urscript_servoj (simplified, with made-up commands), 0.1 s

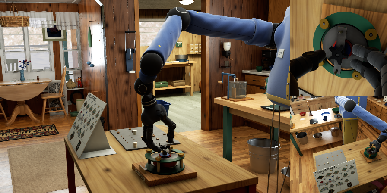R joints 102 -3 -124 72 -71 37 142, 767 112 977, -30 -10 -95, 89 33 -32, 48, tips 0 -36 176, 15 34 178, -15 34 178. Torso joints 802. Base. Camera 1013 1394 1396, -13 -98 -17, -99 14 -3
servoj([1.7814, -0.0598, -2.1685, 1.2614, -1.2457, 0.6415, 2.4750])
rq_move(175)
set_thumb([0.000, -0.036, 0.176])
set_index([0.015, 0.034, 0.178])
set_middle([-0.015, 0.034, 0.178])
set_torso([0.802])
set_base([0.000, 0.000, 0.0000])

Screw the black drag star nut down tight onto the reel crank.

servoj([1.8027, 0.0371, -2.0993, 1.4444, -1.1541, 0.4239, 2.6075])
rq_move(162)
set_thumb([0.000, -0.040, 0.176])
set_index([0.015, 0.038, 0.178])
set_middle([-0.015, 0.038, 0.178])
set_base([0.000, 0.000, 0.0005])
